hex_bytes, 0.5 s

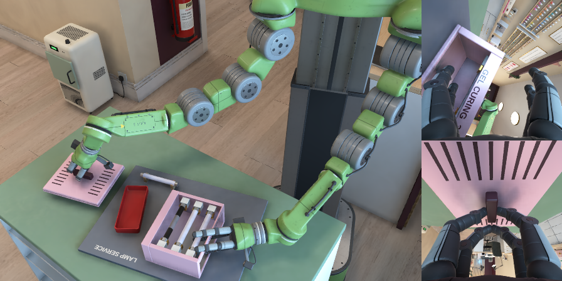R -483 1007 945, -50 85 17, -33 0 -95, 11, tips 18 -13 145, 18 14 146, -18 4 144, -18 -5 145. L -77 976 631, -99 1 -16, 7 -88 -48, 126, tips 18 74 147, 18 -75 146, -18 -74 147, -18 74 147. Base. Camera 1077, -3 69 73, 100 4 0

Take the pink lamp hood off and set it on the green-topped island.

8977F891A82C802841FFF80080080D8007F07EF80080080080080080080080080080080080000080080080080080780D800800800800800800800800800
